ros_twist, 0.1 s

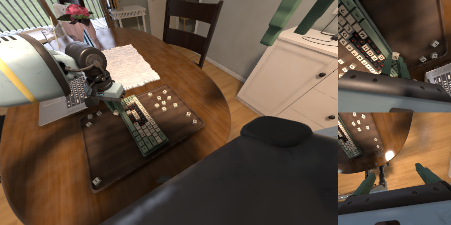R 330 -373 346, 0 0 -100, 0 -100 0, 110. L 570 12 70, 0 0 -100, 62 79 0, 17. Base. Camera 213 -36 426, 53 -29 -79, -48 -88 0

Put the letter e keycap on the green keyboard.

right_twist: {linear: {x: 0.000, y: 0.000, z: 0.000}, angular: {x: 0.00, y: 0.00, z: 0.00}}
right_gripper: {position: 0.110}
left_twist: {linear: {x: 0.033, y: -0.170, z: -0.005}, angular: {x: 0.01, y: 0.05, z: 1.74}}
left_gripper: {position: 0.011}
cmd_vel: {linear: {x: 0.000, y: 0.000}, angular: {z: 0.00}}
